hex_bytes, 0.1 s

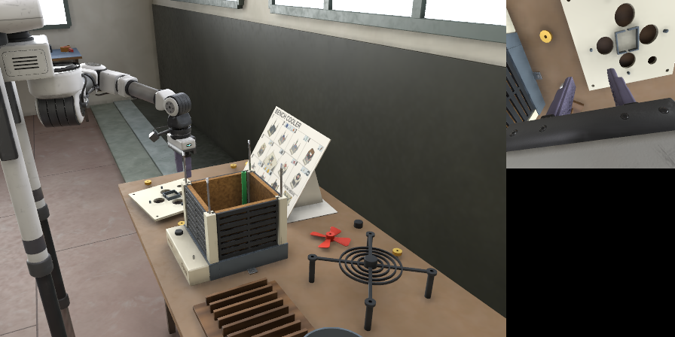R -239 579 1334, 0 100 0, -57 0 82, 50. Base. Camera 725, -1 40 92, 100 2 0

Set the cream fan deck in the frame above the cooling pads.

82A8F188A7F88037FF788800800800
